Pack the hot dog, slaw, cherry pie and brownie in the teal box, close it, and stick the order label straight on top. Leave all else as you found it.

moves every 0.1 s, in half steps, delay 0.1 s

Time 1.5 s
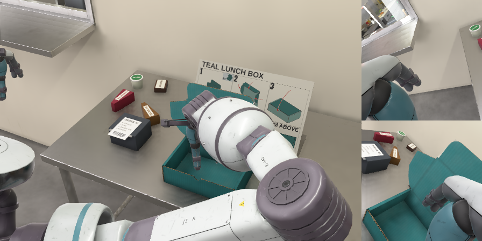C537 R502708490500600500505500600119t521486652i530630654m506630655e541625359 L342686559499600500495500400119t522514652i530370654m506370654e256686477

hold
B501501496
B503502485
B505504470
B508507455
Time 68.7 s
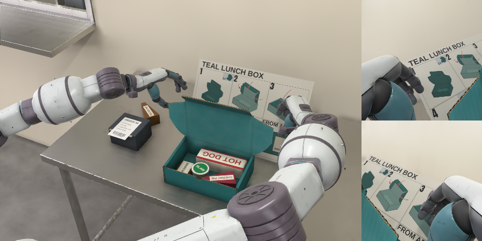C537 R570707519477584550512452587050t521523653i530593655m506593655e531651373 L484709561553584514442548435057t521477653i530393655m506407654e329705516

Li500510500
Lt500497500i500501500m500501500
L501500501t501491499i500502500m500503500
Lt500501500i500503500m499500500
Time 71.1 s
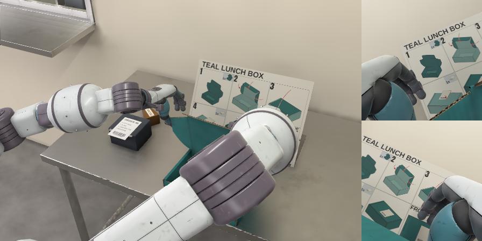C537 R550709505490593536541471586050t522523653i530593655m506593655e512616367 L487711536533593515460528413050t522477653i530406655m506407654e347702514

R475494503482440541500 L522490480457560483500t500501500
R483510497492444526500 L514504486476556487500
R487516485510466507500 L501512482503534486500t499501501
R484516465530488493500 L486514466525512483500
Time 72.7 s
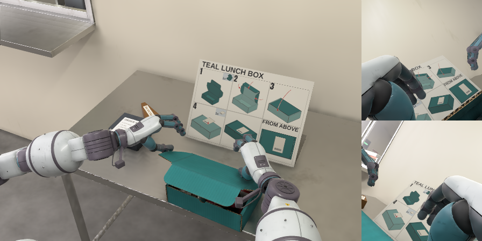C537 R534719489479569569494429570048t521525653i530593655m506593655e534682324 L484720514567569528443572460042t521469652i530407655m506407654e325740506

Rt502495500 L503514503t502517502
L493514507t502518502
R503508500499500501500 L480514514t502519502e472500500
R504506504494500503500 L462514522t500520501e453496502
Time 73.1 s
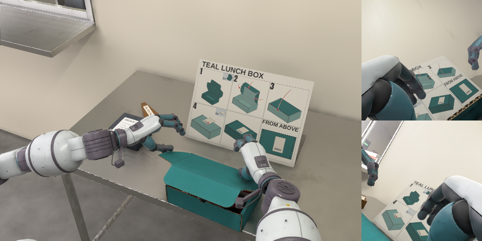C537 R534719489479569569494428570049t522524653i530593655m506593655e534682324 L483720514567569528443572460043t524470652i530407655m506407654e324740506

R506502508489500506500t499494500 L448514527t497521501
R509500514480500511500 L442504519t498498500
R511500520472500517500t498494500 L442504502501500501500t499490500
R516500524463500520500e487368585 L433506479500498506500t499489500e438488498
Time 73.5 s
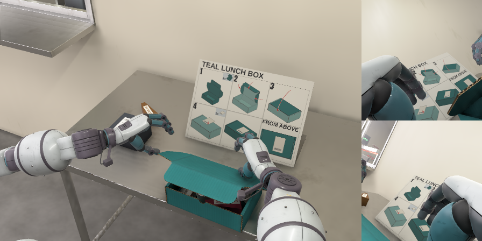C537 R535719490474574562498436577050t522523653i530593655m506593655e534673328 L473722518567569528443572460060t522487654i530407655m506407654e313739506

R517502528458500523500e477364601 L423510458497496514500
R517502528456500524500 L424512426495494523500t500497500
R514502528458500523500 L436514400493492533500
R516506527456500522500 L450514394492492534500e523460520
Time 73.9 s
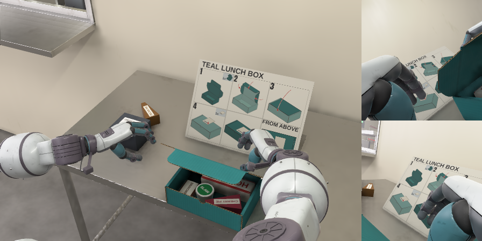C537 R538720495461583538507461592052t521521653i530593655m506593655e530647348 L457724507558576529437565456051t522478654i530407655m506407654e302736506

R517506528458502520500t500499500 L461512406493492533500e537458522
R517502528463502517500t500501500 L470510431495494526500e537466517
R513498527472500514500t500503500 L480506452495496520500
R509496517485500507500t500503500 L490504473
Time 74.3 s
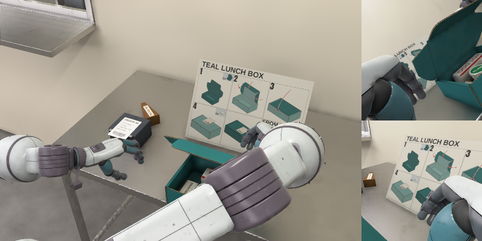C537 R541721500447584513511491599053t521520653i530593655m506593655e520630379 L448727489541587528429549450050t522478654i530407655m506407654e308729510

Rt500503500
R501500499500500500500
hold
hold
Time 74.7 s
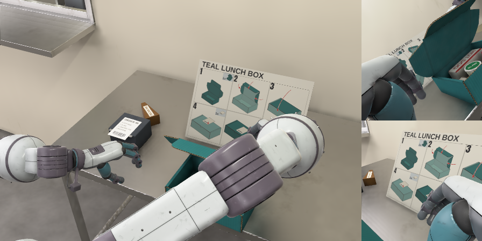C537 R541721501446584511511494599051t521522653i530593655m506593655e520630382 L448727488539588527428547449050t522478654i530407655m506407654e309728510

R520494491 L508508486497498503500
R542484480 L518518464497496506500
R572476464 L532530442494496509500
R589470455503502497500 L542538426492496511500e596514496
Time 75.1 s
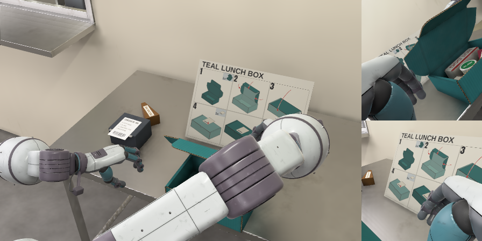C537 R546719498447584511511494599050t521523653i530593655m506593655e520631381 L450730483536589526428545447050t522478654i530407655m506407654e314729510

R594464453514508489500 L549546411490496513500e617516489
R586458453527514479500 L556548401490494516500e636520482
R562464460537516471500 L570548400492494514500e645524469
R538470473546518467500 L587540409493496510500e644518462
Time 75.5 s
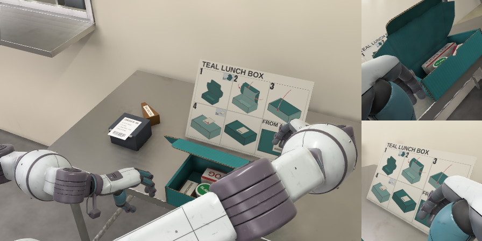C537 R565711489457586526516480597050t521523653i530593655m506593655e523633370 L460739465527594521426534442050t522478654i530407655m506407654e336734508

R524480484551516466500 L604532428496498507500e634512458
R521484487551514466500e536608364 L616526445e623504455
R523484486552510467500e533626384 L614520455e607498457
R520488486552506467500e529650402 L602514465e587476468
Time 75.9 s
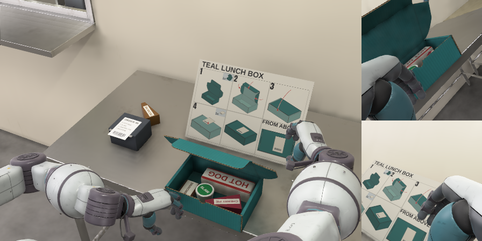C537 R572706487482579558516444581050t521523653i530593655m506593655e530647341 L481746450522596519425529440050t522478654i530407655m506407654e364736499

R518490487548504471500e525664426 L581508487e556452491
R518492490542502474500 L559504511e530436510
R514494491532500481500 L538502532499500499500e504436521
R510496493524498487500 L527500544e492436526
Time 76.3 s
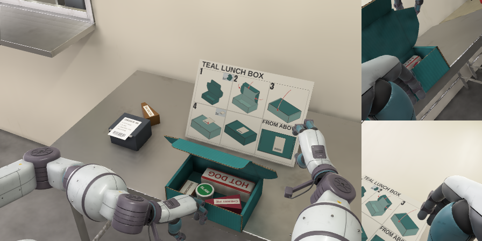C537 R576702486498559581504419559050t521523653i530593655m506593655e534676326 L497748448522596519425529440050t522478654i530407655m506407654e378728496

R504494496514498494500 L522496549e486440526
L520498548e486460520
L520498545e487482513
R500500500500500500500 L519500538m499498501e490494507
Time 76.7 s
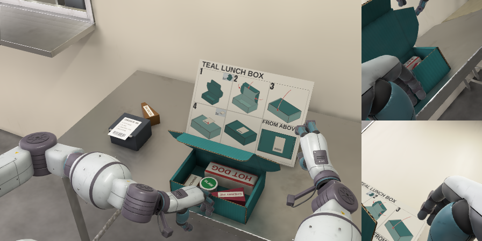C537 R578701485499552585500415552050t521523653i530593655m506593655e534684324 L502748457522596519425529440050t522478654i530407655m506408654e377716500

L512500525
R500500500
hold
Lm500499500
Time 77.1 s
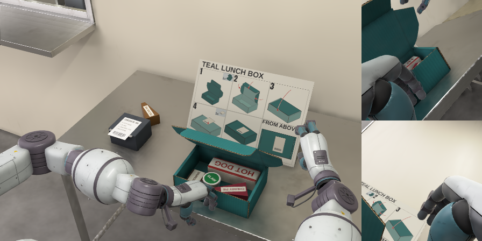C537 R578701485499552585500415552050t521523653i530593655m506593655e534684324 L504748461522596519425529440051t522478654i530407655m505407655e376716501

L497498497
R499500501 L483494489500500497500m500499499
R497500503 L462490482501500496500
R494500503 L429488495506502491500m500501500e444502526
R494500503 L405488516513502487500e411500539
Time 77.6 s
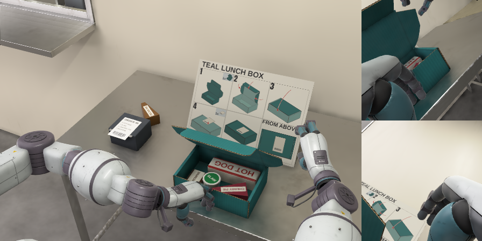C537 R578701485499552585500415552050t521523653i530593655m506593655e534684324 L500747459524595519426530440051t522478654i530407655m505406654e374716501

R494498503 L384486538515502481500e376504546
R493498504 L376482549517504480500e356504544
R493498504 L382474569517504480500e341496539
R493500504 L395466584515504481500e333488530
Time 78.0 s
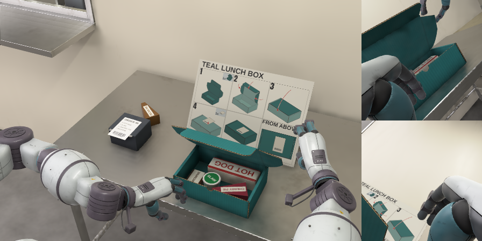C537 R576701486499552585500415552050t521523653i530593655m506593655e534683324 L479743465536589527429545446050t522478654i530407655m505407655e351717510

R496500504 L413458600513504484500e338478520
R496500504 L427452608511502486500e347472510
R496500504 L443448615508502486500e363470500
R494500503 L457444618508502486500e378470495
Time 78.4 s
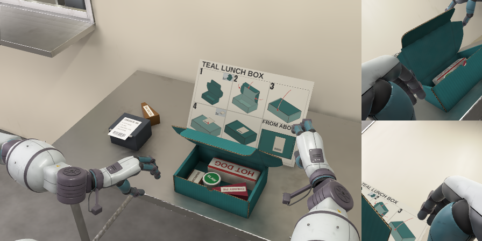C537 R575701487499552585500415552050t521523653i530593655m506593655e534683325 L461734485547581535434559453050t522478654i530407655m505407655e319713515

R494502503 L480442620510502484500e412474492
R494502503 L507440619511504483500e448484493
R496500504 L538438613513504482500e487494499
R496502504 L562440600514504480500e524506504
